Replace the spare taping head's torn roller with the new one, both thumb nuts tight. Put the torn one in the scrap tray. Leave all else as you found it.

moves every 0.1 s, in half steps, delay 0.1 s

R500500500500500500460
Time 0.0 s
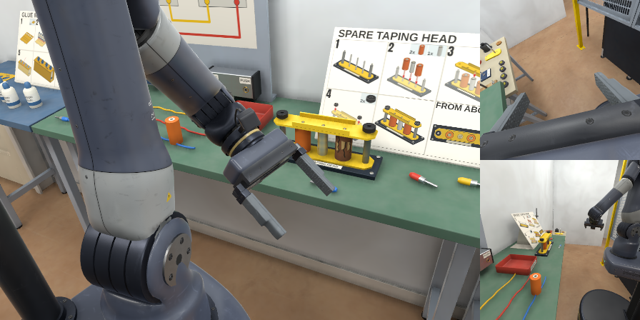C534 R518600359560554441428504430110e463501347

R505500512514512491460
R515502530536530480460
R521502542548542472460
R524500545548546470460
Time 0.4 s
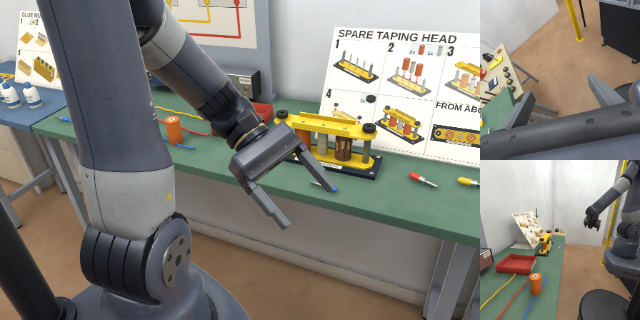C534 R520600363557558442420522444084e464501348

R524500547548548470466
R524500547548550470500
R522498544546550472500
R524498547545552474500
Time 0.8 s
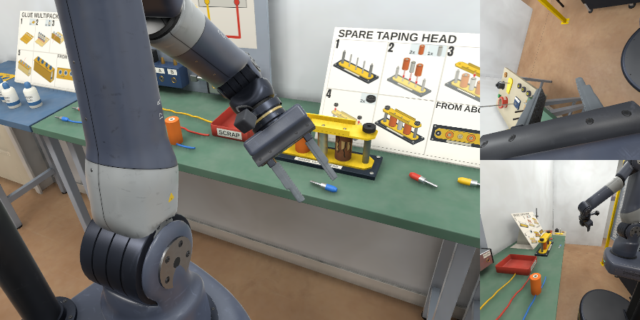C534 R525600374550567445416554489048e467502352

R524498547545554476500
R526498547543556475500
R524496545541556475500
R524496545541558475500
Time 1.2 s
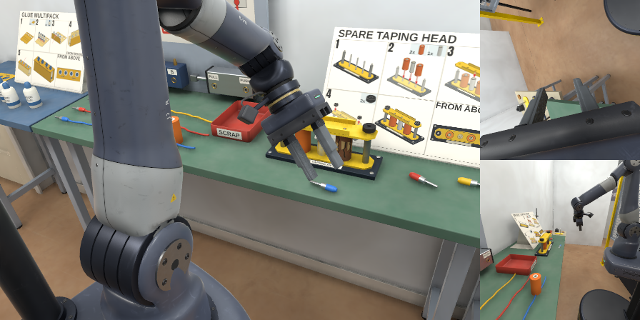C534 R529600383543575449431563535046e470503357

R526496547541558477500
R526496547538558478500
R526498545536560480500
R526498545535562482500
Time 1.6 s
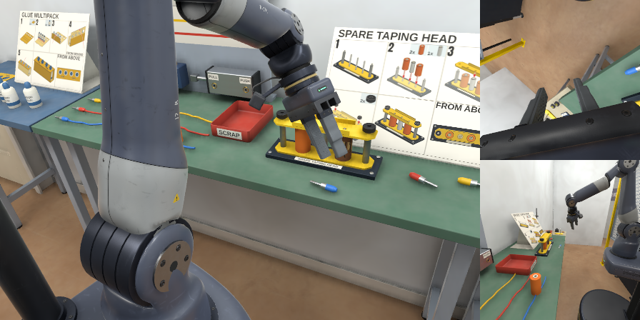C534 R535599395535583457473553581046e474505361

R528496548535564484500
R528496548533564483500
R528498546530566485500
R527500543530566487500
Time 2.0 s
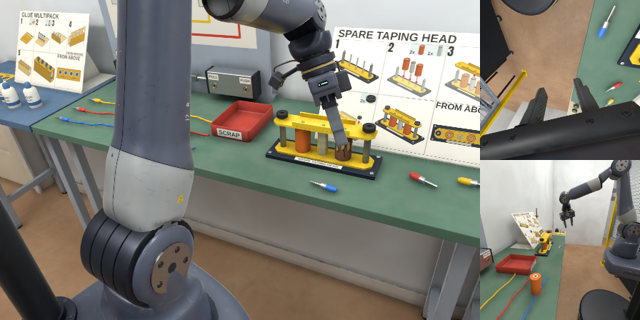C534 R541598405526590464522530593046e480507366

R528500546530566487500
R528500546528568488500
R530502546527570490500
R528504546527568492500
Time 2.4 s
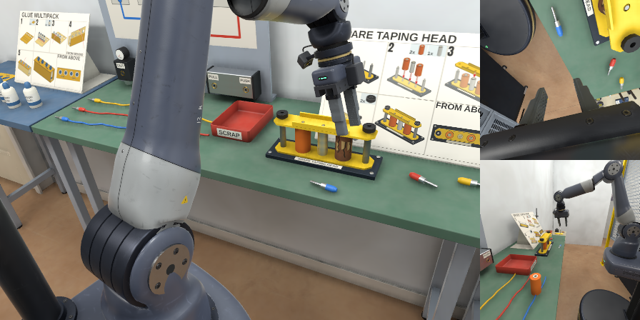C534 R548598415518595473568507573046e486511371

R529504544524570493500
R530506544522570495500
R530508546521572497500
R530508544521570499500
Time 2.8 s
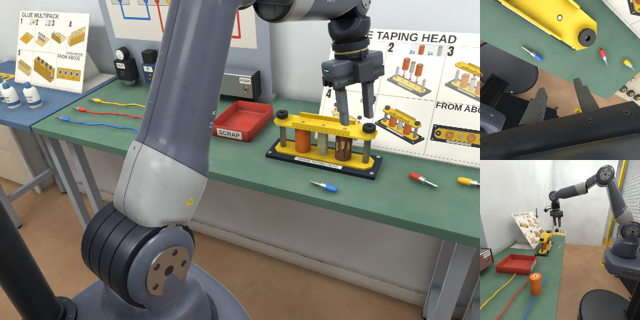C534 R554600426511598483596494528046e493516376

R531510542519572498500
R531510542518572500500
R531512542518572504500
R531512542515572506500
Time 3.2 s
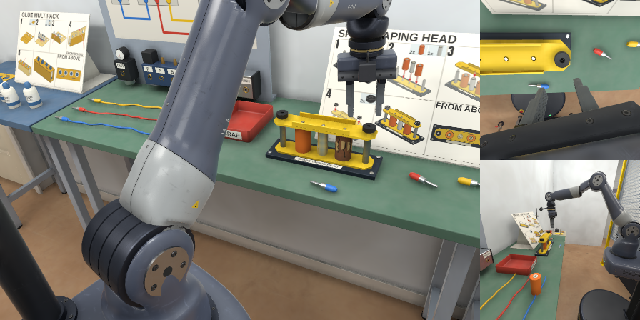C534 R561602436504600494596495473046e501523381

R521510532511554505500
R509502513506524501500
hold
hold
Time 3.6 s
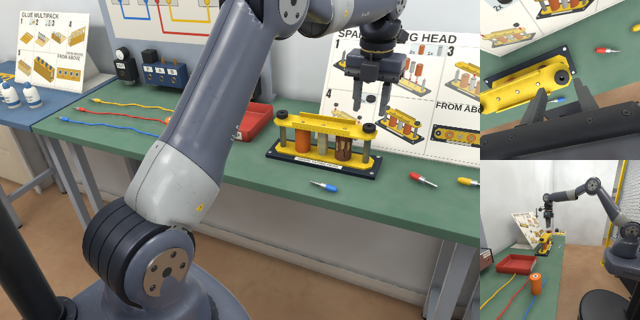C534 R565604441500600500583500444046e506529384

hold
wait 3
R499498496
hold
R499498498
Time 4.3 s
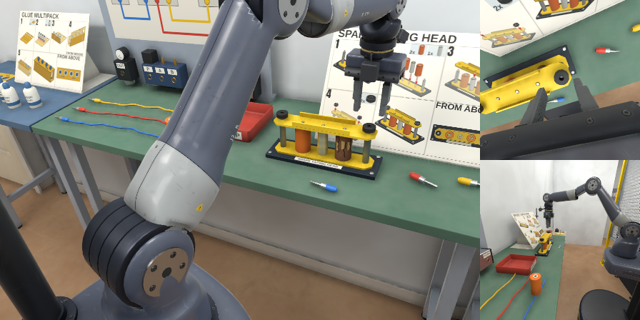C534 R565604441500600500583500444046e506528384

hold
R499502498500500500494
R500520498
R502540499500500498500
R503548497
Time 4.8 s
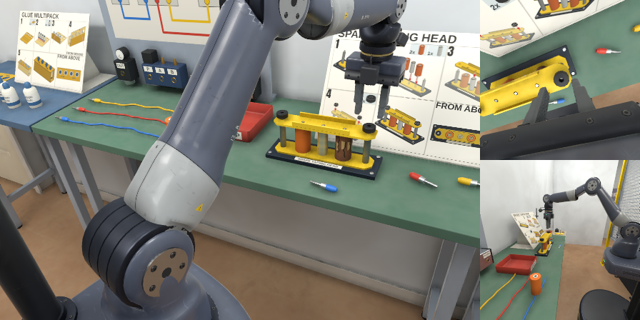C534 R565605441500600500583500445040e506529384

R501542496500500498500
R500530498
R500512500
R499502498
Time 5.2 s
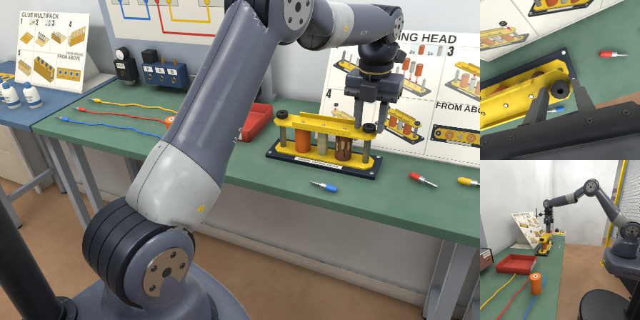C534 R566615441501600500583499445040e508531385

hold
hold
R499500498500500500460
hold
hold
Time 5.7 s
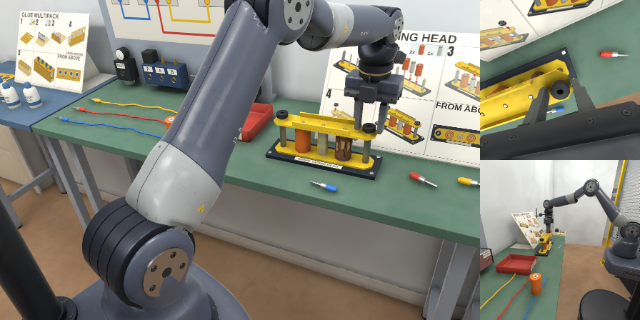C534 R566615441501600500583499445037e508531385

R498498500
hold
hold
R498498500500454500500
R498498500500406500500
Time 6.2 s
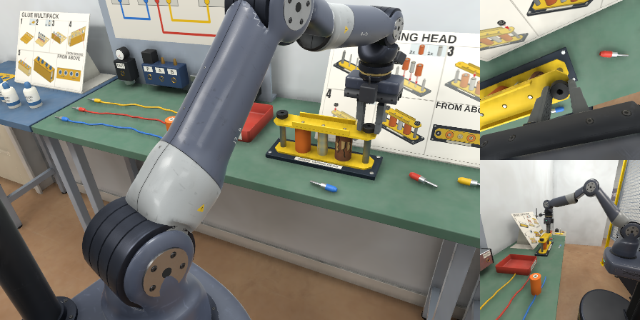C534 R566615441501600500583499445029e508531386

R498498500500388500500
R498498500500390500500
R498498500500388500500
R498498500500388500500
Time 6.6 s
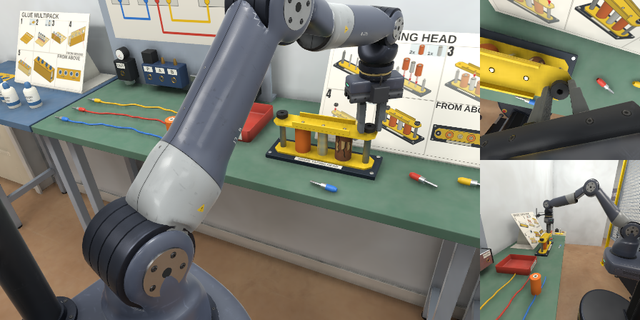C534 R566615441501600500599499516029e508531385

R498498500500388500500
R498498500500388500500
R496498499500388500500
R496498499500390500500
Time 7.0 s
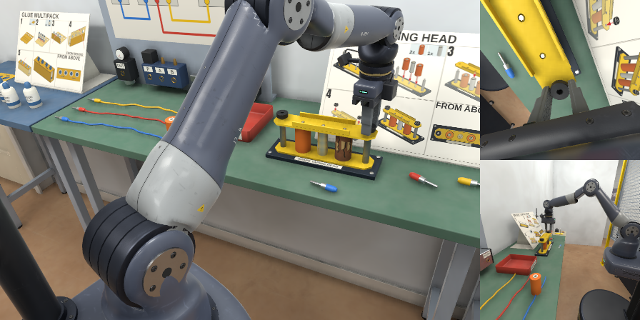C534 R566615441502600500562499579029e508531385

R496498499500388500500
R496498499500388500500
R496498499500386500500
R497498497500386500500
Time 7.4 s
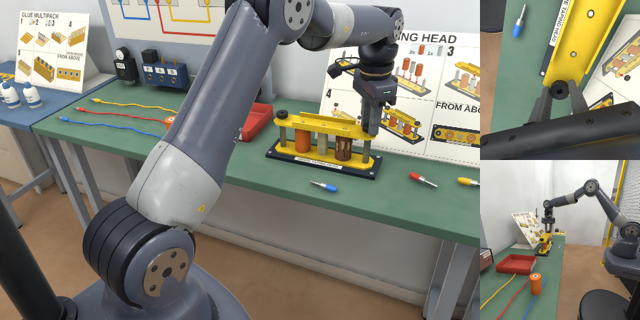C534 R566615441502600500474500597029e508531385

R497498497500390500500
R497498497498388500500
R497498497498388500500
R497498497500388500500
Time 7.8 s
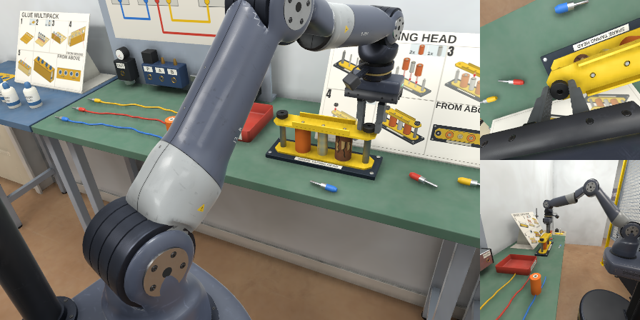C534 R566615441501600500416501554029e508531385

R497498497498386500500
R499498498498388500500
R499498498500388500500
R499498498500388500500
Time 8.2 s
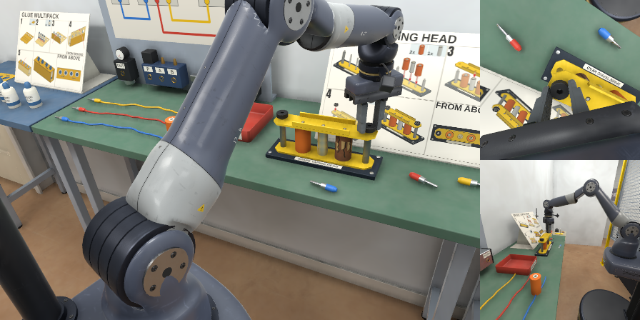C534 R566615441501600500404501473029e508531386

R499498498500390500500
R499498498500390500500
R499500498500390500500
R499500498500390500500
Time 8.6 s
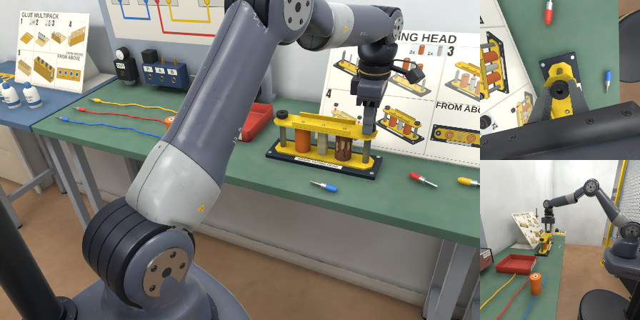C534 R566615441501600500466500406029e508531385

R499500498500388500500
R499500498500396500510
R499500498500434500507
hold
